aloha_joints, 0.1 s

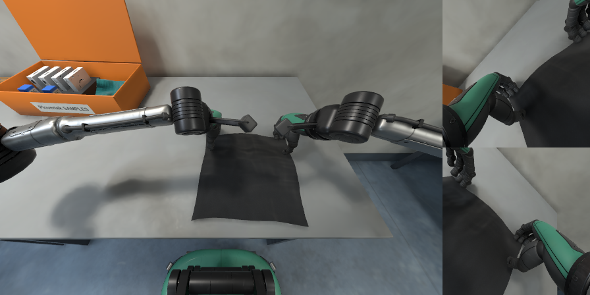R joints 80 71 -71 136 49 -72 60, 475 -185 15, 1 -1 -100, 99 13 0, 43, tips 14 18 124, 21 76 125, 4 76 125, -13 76 121, -28 78 109. L joints 90 38 -83 123 43 -85 74, 491 23 15, 2 1 -100, -98 18 -2, 43, tips 14 -18 124, 21 -76 125, 4 -76 125, -13 -76 121, -28 -79 110. Torso joints 142. Base. Head 0 38. Camera 195 0 369, 60 0 -80, 0 -100 0
[1.574, 0.660, -1.442, 2.149, 0.743, -1.475, 1.289, 0.45, 0.014, -0.018, 0.124, 0.021, -0.076, 0.125, 0.004, -0.076, 0.125, -0.013, -0.076, 0.121, -0.028, -0.079, 0.110, 1.391, 1.247, -1.243, 2.366, 0.848, -1.253, 1.047, 0.45, 0.014, 0.018, 0.124, 0.021, 0.076, 0.125, 0.004, 0.076, 0.125, -0.013, 0.076, 0.121, -0.028, 0.078, 0.109, 0.142, 0.000, 0.000, 0.000, -0.001, 0.665]

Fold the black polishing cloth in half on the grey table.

[1.570, 0.659, -1.448, 2.147, 0.735, -1.471, 1.291, 0.28, 0.016, -0.032, 0.122, 0.021, -0.068, 0.124, 0.004, -0.072, 0.124, -0.013, -0.070, 0.121, -0.028, -0.073, 0.110, 1.385, 1.247, -1.248, 2.364, 0.837, -1.247, 1.050, 0.26, 0.016, 0.034, 0.121, 0.021, 0.068, 0.124, 0.004, 0.072, 0.124, -0.013, 0.071, 0.121, -0.028, 0.072, 0.109, 0.141, 0.000, 0.000, 0.000, 0.001, 0.665]
